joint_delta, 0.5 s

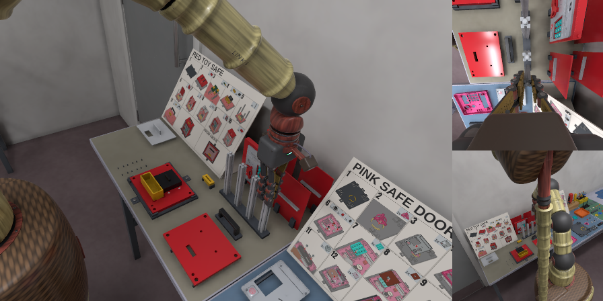R joints 21 21 32 77 0 50 -112, 623 -229 959, 0 0 -100, 100 0 0, 15. Torso joints 234. Base. Camera 207 -564 1514, 48 60 -63, 81 -58 7

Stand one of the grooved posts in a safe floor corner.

R498487494504500515502485 B500500500
